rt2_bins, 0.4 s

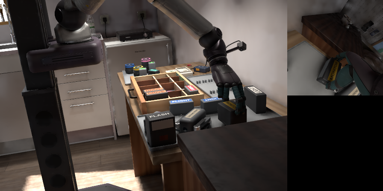R 515 -363 840, 0 0 -100, 0 -100 0, 83, tips 16 -1 125, 24 97 125, 7 97 125, -10 40 60, -21 40 55. Base. Camera 68 -1181 1195, 19 93 -31, 97 -23 -10

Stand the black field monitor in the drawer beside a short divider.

0 112 191 163 128 128 167 73 128 128 128 128 128 128 128 128 128 127 129 126 128 129 125 128 128 128
